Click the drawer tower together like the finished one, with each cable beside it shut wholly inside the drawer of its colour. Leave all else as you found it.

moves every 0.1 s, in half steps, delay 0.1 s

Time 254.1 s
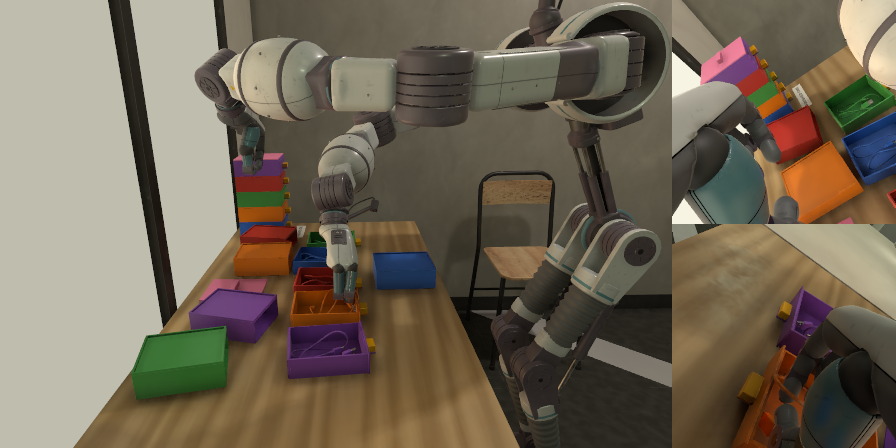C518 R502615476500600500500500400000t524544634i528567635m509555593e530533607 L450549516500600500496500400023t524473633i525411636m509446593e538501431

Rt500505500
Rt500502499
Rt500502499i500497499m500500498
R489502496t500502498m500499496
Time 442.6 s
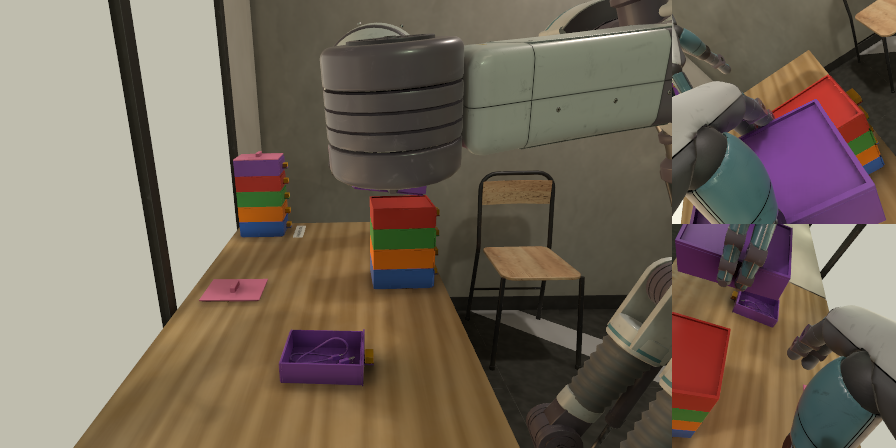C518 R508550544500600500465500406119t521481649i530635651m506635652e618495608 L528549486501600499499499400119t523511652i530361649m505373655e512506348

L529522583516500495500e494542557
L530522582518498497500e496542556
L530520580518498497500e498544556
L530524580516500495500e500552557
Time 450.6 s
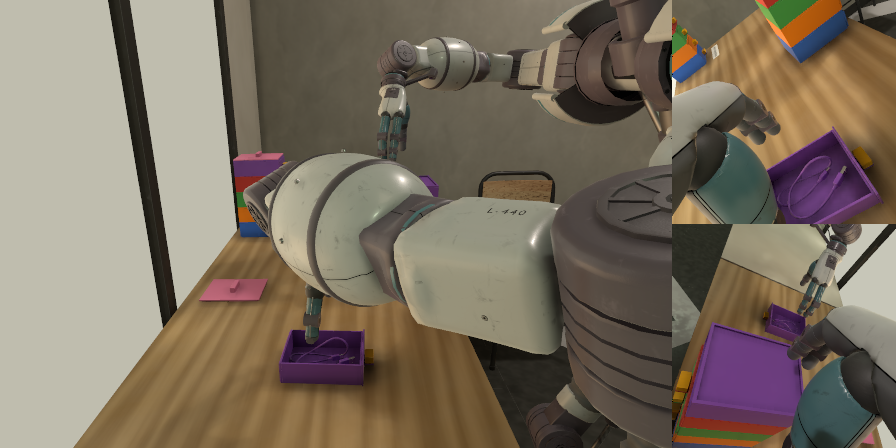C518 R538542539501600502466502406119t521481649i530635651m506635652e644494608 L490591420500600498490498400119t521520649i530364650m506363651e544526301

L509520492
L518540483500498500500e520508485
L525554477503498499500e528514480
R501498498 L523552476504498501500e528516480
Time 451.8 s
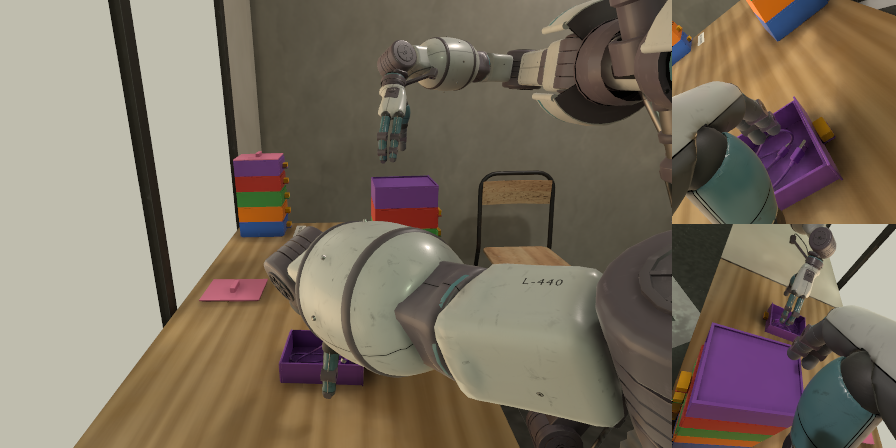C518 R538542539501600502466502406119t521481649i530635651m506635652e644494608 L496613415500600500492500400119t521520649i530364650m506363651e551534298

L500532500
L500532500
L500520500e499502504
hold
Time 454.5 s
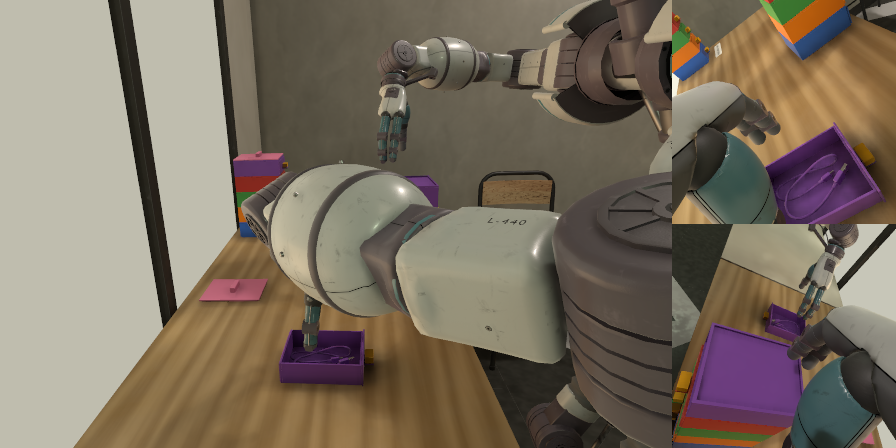C518 R538542539501600502466502406119t521481649i530635651m506635652e644494608 L490594420500600500492500400119t521520649i530364650m506364651e545528301

hold
hold
L515516511
L530536523
L542552531
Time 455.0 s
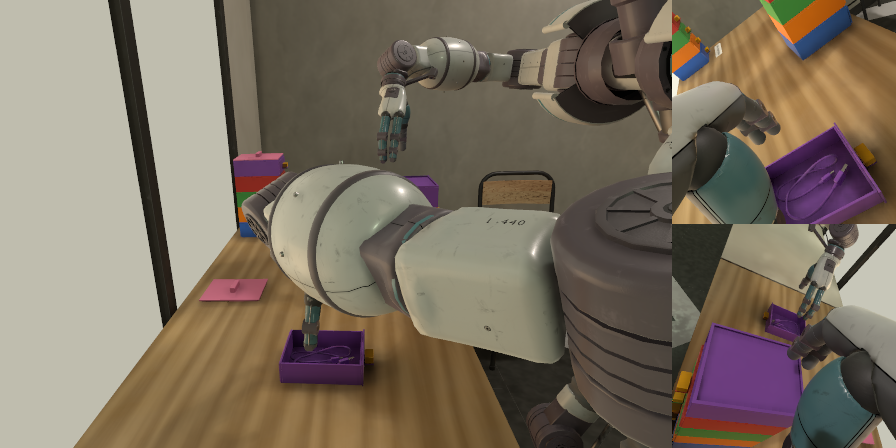C518 R538542539501600502466502406119t521481649i530635651m506635652e644494608 L490595421500600500492500400119t521520649i530364650m506364651e545528302

L544554532501500503500
L538556525e502524507
L526556517e501522509
L510554508e501522509
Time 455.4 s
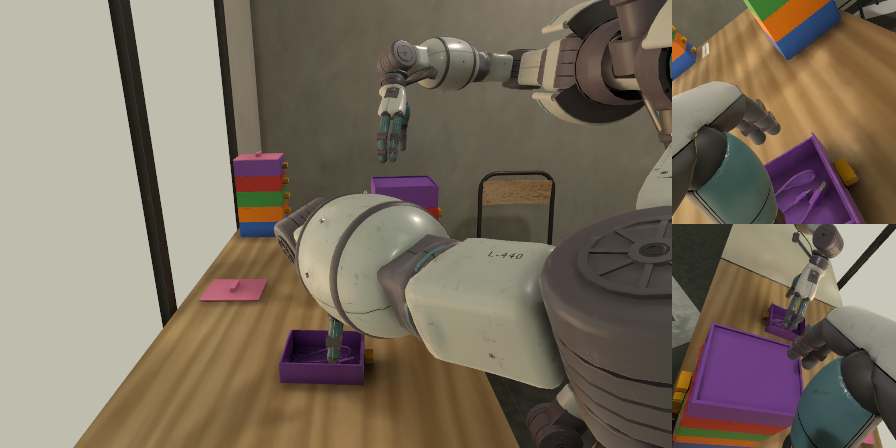C518 R538542539501600502466502406119t521481649i530635651m506635652e644494608 L499606427500600500491500400119t521520649i530364650m506364651e545534303

L503550503t500499501i500503501m500501501
L500544500t500495503i500506503m500504503
L500532500m500505503
L500516500t500494502i500504502m500505502
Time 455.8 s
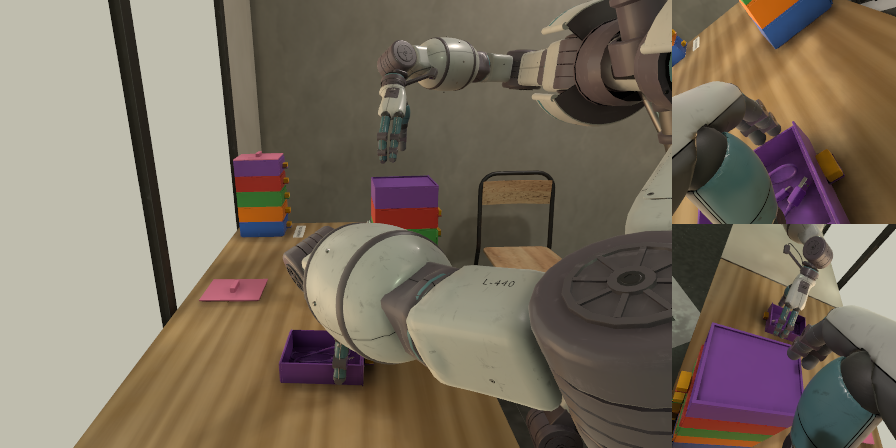C518 R538542539501600502466502406119t521481649i530635651m506635652e644495608 L500617428500600500491500400119t521519650i530366651m506365652e546538305

L500506500t500493502i500504502m500506501
Lt500499501i500499500m500505501
Lt500502499m500504500
Lm500505500
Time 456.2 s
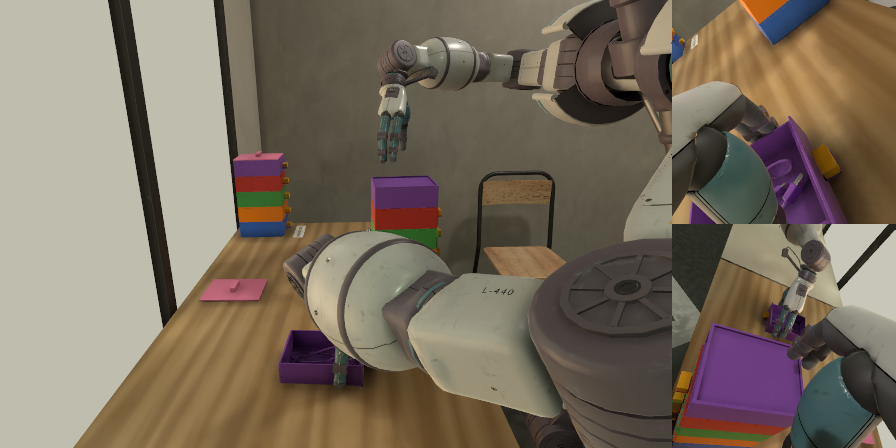C518 R538542539501600502466502406119t521481649i530635651m506635652e644495608 L500619428500600500492500400119t521514652i530368653m506372654e546539306

Lm500505500
L500500500m500506500
Lt501492503i500504501m500501500
L500500500t501486505i500508503m500502501
Lt501481506i500511504m500504501
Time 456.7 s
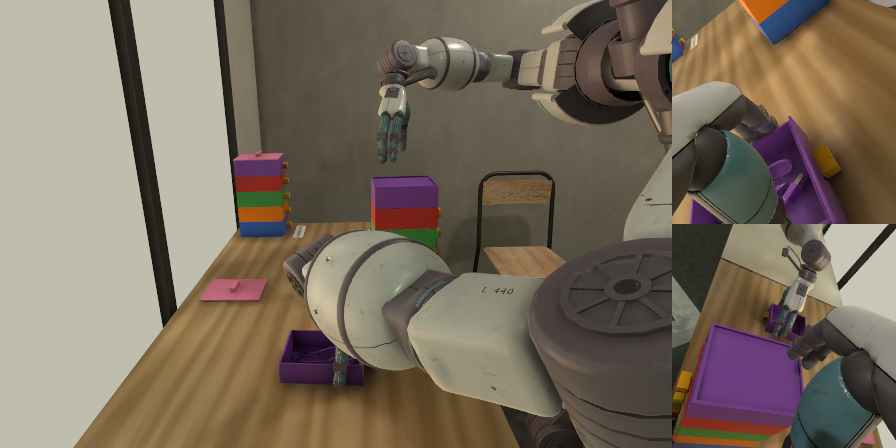C518 R538542539501600502466502406119t521481649i530635651m506635652e644495608 L500619428500600500491500400119t521517650i530369653m506376654e546539306

Lt500479506i500513504m500508501
Lt500482504m500508500
hold
Lt500486504i499509503m500504500
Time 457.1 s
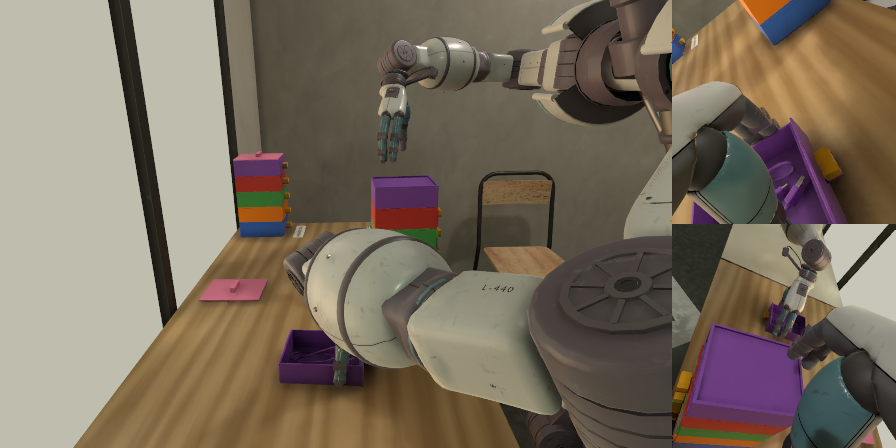C518 R538542539501600502466502406119t521481649i530635651m506635652e644495608 L500618428500600500492500400116t521512652i530371654m506379655e546539306

hold
R500498500 L499502497
R494472500500500506500e504468499 L496488499t501489504i500504501m500502500e522520503
R483426501500500513500e508434501 L494464500501500503500t501492503i500502501m500501500e543530510
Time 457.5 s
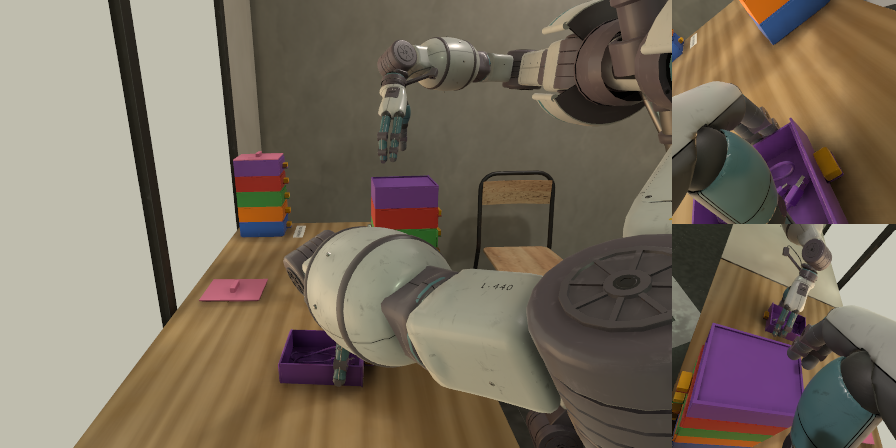C518 R538541539501600502466502406119t521481649i530635651m506635652e644495608 L500618428500600499492499400119t520514651i530372654m506378655e546539306

R481398500501500517500e508416501 L491444501e551520517
R487404500500500513500e506418500 L497442501501500503500t499493502i500503501m500506500e550508521
R494432500500500506500e504428501 L503454499t500493502i500504502m500503500e549506525
R500474500501500498500e497440501 L506474500501500498500t500493502i500505502m500502500e548508526
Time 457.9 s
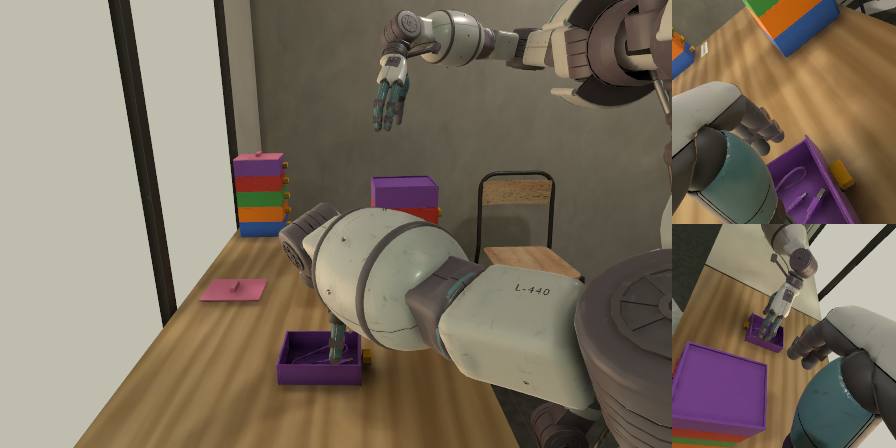C518 R535521539491600502466499406119t521481649i530635651m506635652e646480608 L499606428498600500491500400106t521505654i530375655m506381655e554543309

R499516502500500500500e500500500 L497512501500500500500t501503499i500500499m500501500e496484501
Re500540500 Lt500504498i500499499m500504500e468496481
Lt500504498i500500499
Lt500499499i500503500m500505500
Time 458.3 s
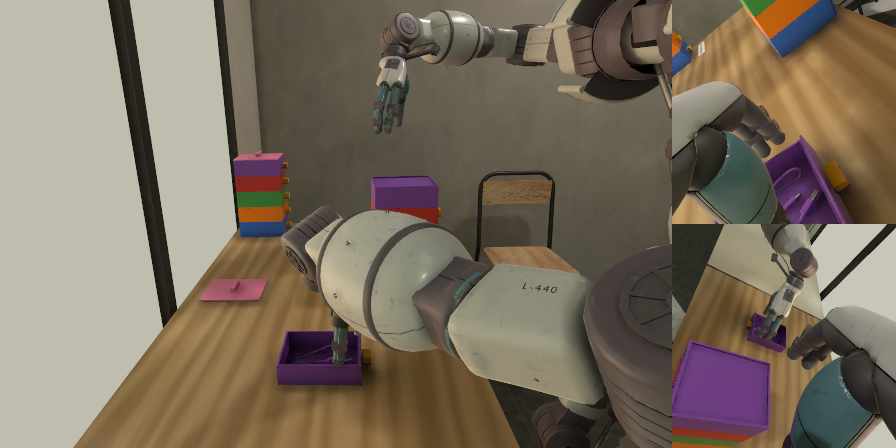C518 R534525539492600502466499406119t521481649i530635651m506635652e646477608 L500609428500600500491500400103t521504654i530377655m506384655e557543310

Lt500497500i500504500m500505500
Lt500495500i500503500m500505500
Lt500496500i500503500m500505500
R496500501 Lt500496500i500503500m500505500
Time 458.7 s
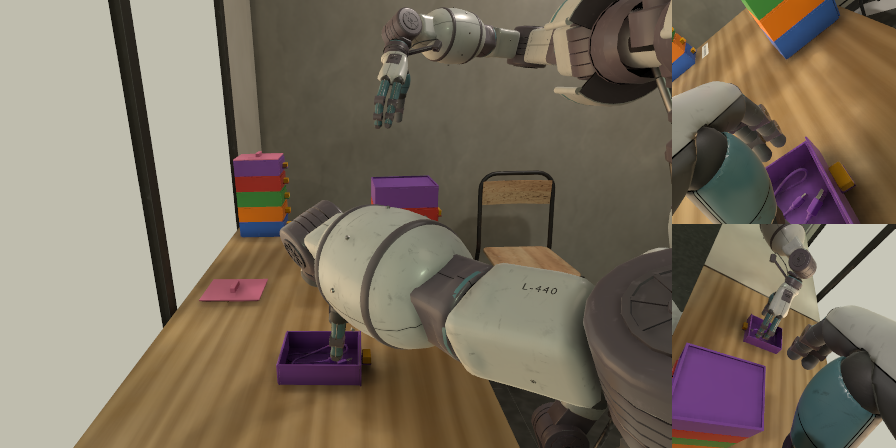C518 R535522539491600502466499406119t521481649i530635651m506635652e647479608 L499606428498600500491500400094t521501653i530382655m506390655e556543309

Lt500496500i500503500m500505500
Lt500496500i500503500m500505500
Lt500496500i500503500m500505500
Lt500496500i500503500m500505500
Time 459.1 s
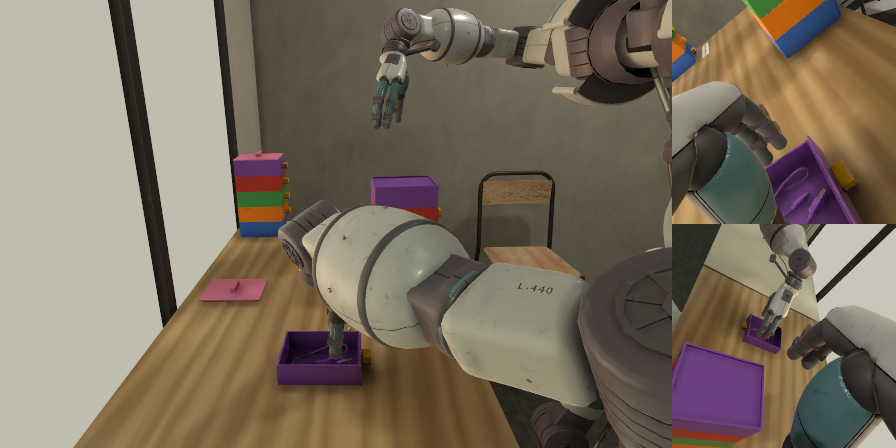C518 R534522539491600502466499406119t521481649i530635651m506635652e646479608 L498606428498600500491500400084t521496653i530386655m506396655e555543309

Lt500496500i500503500m500505500
Lt500496500i500503500m500505500
Lt500496500i500503500m500506500
Lt500496500i500503500m500506500
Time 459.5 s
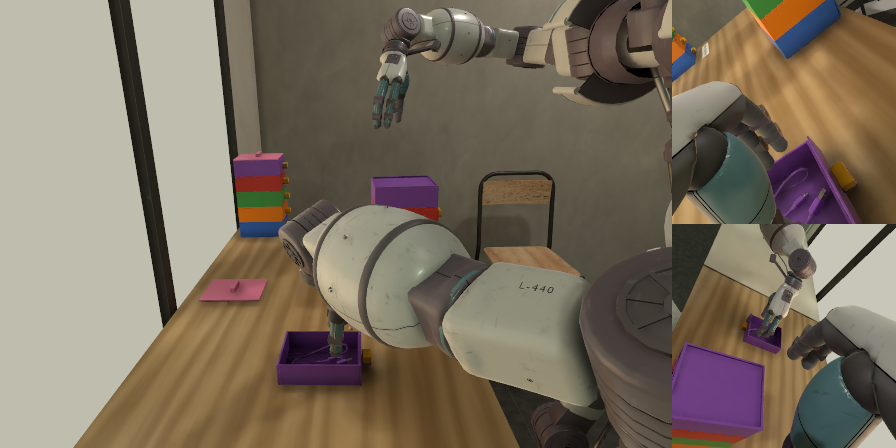C518 R534522539491600502466499406119t521481649i530635651m506635652e647479608 L498606428498600500491500400075t522491653i530390655m506403655e555543309

Lt500496500i500503500m500506500
Lt500496500i500503500m500506500
Lt500496500i500503500m500506500
Lt500496500i500503500m500506500
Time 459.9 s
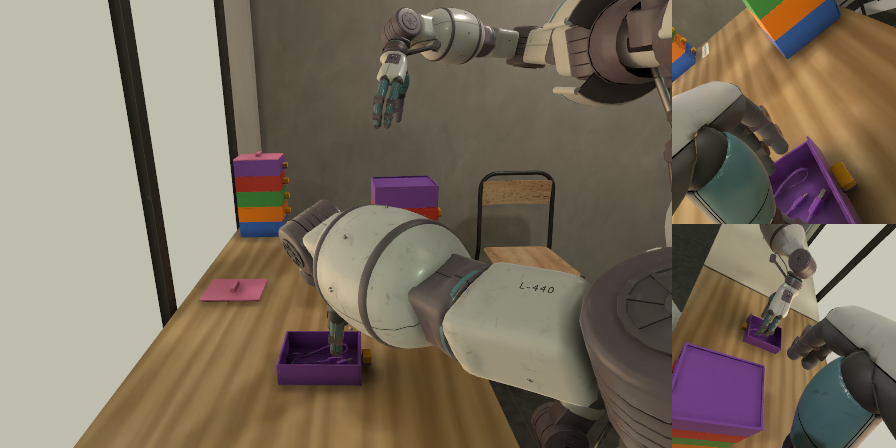C518 R534522539491600502466499406119t521481649i530635651m506635652e647479608 L498606428498600500491500400064t522487653i529393655m506410655e555543309

Lt500496500i500504500m500506500
Lt500496500m500506500
Lt500495500i500504500m500506500
Lt500495500i500504500m500506500
